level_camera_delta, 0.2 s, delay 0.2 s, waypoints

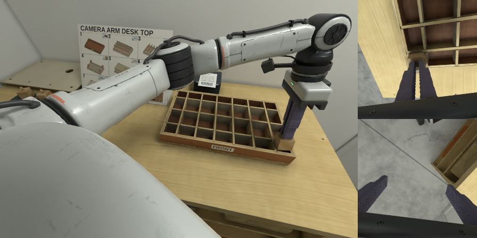R 451 302 -125, 0 100 0, -28 0 96, 128. L 314 354 287, 12 97 -19, 22 16 96, 8. Base. Head 41 46. Camera 463, 0 72 69, 100 0 0

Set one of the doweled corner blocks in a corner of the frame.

R500500500 L502503497511500508492 B500500500
